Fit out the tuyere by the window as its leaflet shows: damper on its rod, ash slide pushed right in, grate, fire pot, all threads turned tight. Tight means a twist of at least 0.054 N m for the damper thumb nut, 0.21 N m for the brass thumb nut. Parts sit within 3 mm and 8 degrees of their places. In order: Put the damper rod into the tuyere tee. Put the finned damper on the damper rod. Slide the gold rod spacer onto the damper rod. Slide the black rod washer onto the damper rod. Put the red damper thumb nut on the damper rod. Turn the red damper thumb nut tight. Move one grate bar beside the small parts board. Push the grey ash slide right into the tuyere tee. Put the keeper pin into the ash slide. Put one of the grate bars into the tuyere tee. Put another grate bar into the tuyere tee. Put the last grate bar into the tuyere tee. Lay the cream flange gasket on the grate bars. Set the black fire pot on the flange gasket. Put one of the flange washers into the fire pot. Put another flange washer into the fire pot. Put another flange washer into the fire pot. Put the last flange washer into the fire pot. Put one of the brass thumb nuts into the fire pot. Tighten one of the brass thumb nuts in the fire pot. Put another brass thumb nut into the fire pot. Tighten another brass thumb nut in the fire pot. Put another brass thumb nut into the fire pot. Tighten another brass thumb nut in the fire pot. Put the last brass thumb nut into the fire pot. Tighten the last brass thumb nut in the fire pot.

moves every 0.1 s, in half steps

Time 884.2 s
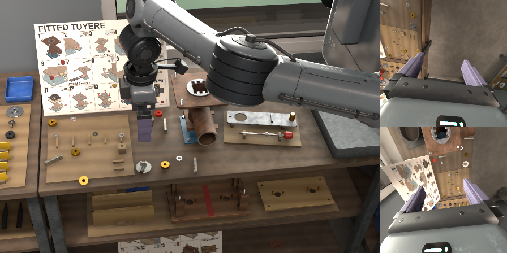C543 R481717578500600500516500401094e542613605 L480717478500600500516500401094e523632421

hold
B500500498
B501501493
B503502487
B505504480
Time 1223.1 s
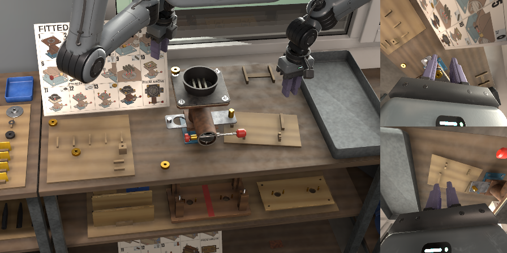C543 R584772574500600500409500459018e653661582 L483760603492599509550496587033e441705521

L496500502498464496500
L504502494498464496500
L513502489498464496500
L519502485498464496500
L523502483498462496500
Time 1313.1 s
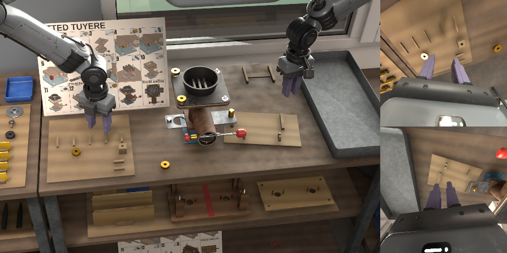C543 R584772574500600500409500460018e654661582 L442790549500600500591500459042e389668522

L427536485500466500500
L433534486500470500500
L439536486500472500500
L447538489500476500500
L466534494502484500500
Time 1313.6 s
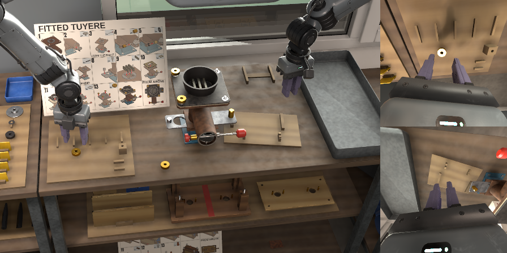C543 R584772574500600500409500460018e654661582 L423802545500600500599500488045e388667520

L486526497
L498516498
hold
hold
hold
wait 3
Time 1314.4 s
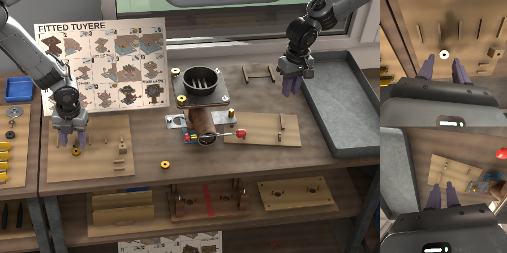C543 R584772574500600500409500459018e654661582 L422805545500600501599500489045e390669520

L500512500
L502524502498498500500
L504534504
L504538504
L502532502
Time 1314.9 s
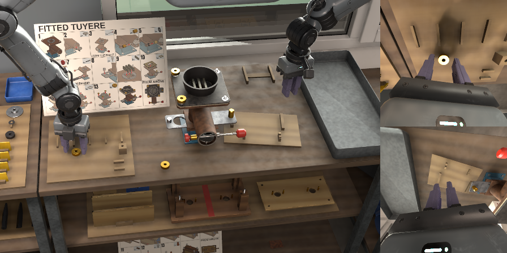C543 R584772574500600500409500460018e654661582 L422813546500600500600500490045e394675521

L500520502500500502500
L500510500
hold
L500500500
L500500500500500500460
L500500500500500500460
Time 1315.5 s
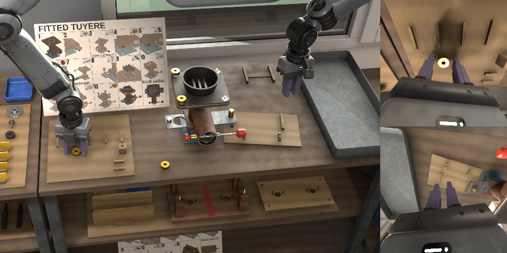C543 R584772574500600500409500459018e654661582 L422815546500600500599500490045e395677521

L500500500500500500460
L500500500500500500460
hold
hold
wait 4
L500484500
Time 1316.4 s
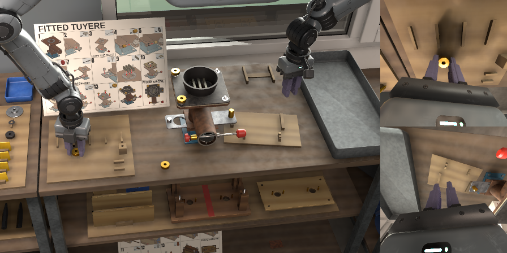C543 R584772574500600500409500460018e654661582 L422814546500600500599500490027e395677521

L502468502
L506458506500496500500
L517454513500492500500
L527450520500490500500
L532446526500486500500
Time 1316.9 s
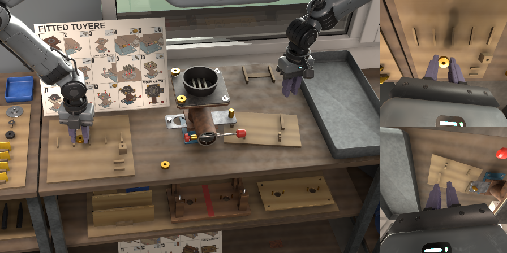C543 R584772574500600500409500459018e654661582 L427801549499600500600501497027e390671521

L542436533498480500500
L552426539498478500500
L557424542500476500500
L564426538500474500500
L573434525500472500500
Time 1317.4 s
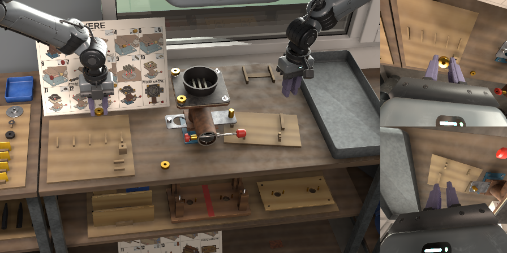C543 R584772574500600500409500460018e654661582 L443781559499600500598501520027e388668522

L581442511500470500500
L591456490500468500500e533542484
L594472472500468500500
L593490456500470500500
L590504446500474500500
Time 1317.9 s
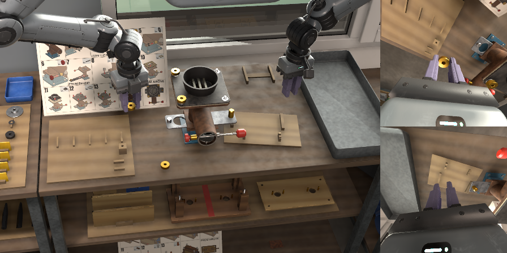C543 R584772574500600500409500460018e654661582 L468773552499600500588501547027e396678517

L588510442500474498500
L588510444500474498500
L591504456500472500500
L596498472500470500500
L599490492500468500500
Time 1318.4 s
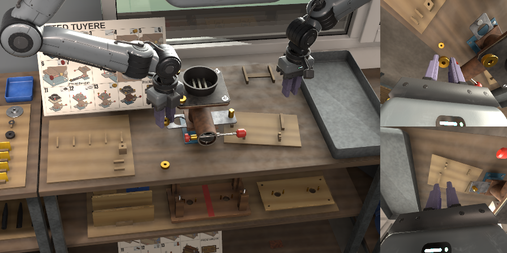C543 R584772574500600500409500460018e654661582 L493774540500600499572500569027e407690525

L600482510500466500500
L596474530500468500500
L587468546500470500500
L581466555500470500500
L578464559500470500500
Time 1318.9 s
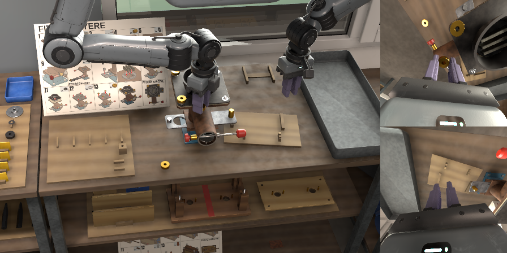C543 R584772574500600500409500459018e654661582 L516767549500600499550500586027e428703533

L574466561500474500500
L566472558500476500500
L561480552500478500500
L553488544500480500500
L532504528500488500500
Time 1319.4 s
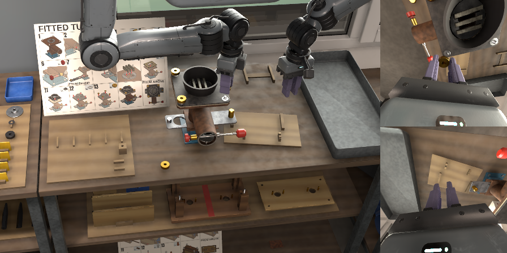C543 R584772574500600500409500460018e654661582 L536761564500600499528501596027e449708538

L511518511502496500500
hold
L500504500
hold
hold
hold
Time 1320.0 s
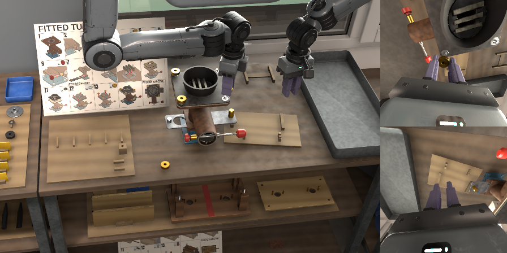C543 R584772574500600500409500459018e654661582 L536763565500600500527500596027e451708538

hold
hold
L496510504498500498500
L492522505
L494524504498500498500
L498518504
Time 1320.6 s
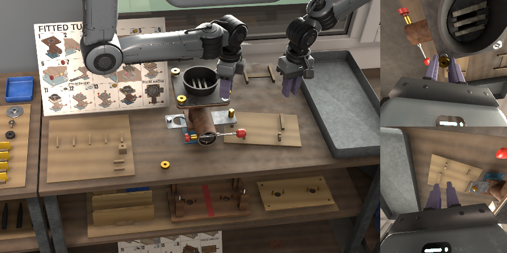C543 R584772574500600500409500460018e654661582 L535767566502600498527501596027e451708534

L500516500
L500514500
hold
hold
L500502500500520500500
